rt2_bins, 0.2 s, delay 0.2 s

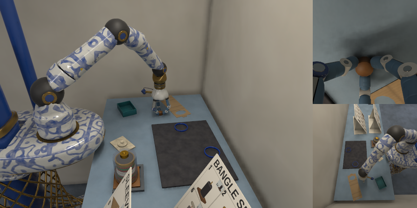R 497 293 19, 1 0 -100, 77 64 1, 22, tips 0 -20 146, 16 9 146, -17 10 146. Base. Camera 395 -754 673, 7 86 -50, 100 -9 -2

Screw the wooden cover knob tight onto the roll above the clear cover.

0 127 126 157 138 112 132 241 128 128 128 128 128 128 128 128 128 128 128 128
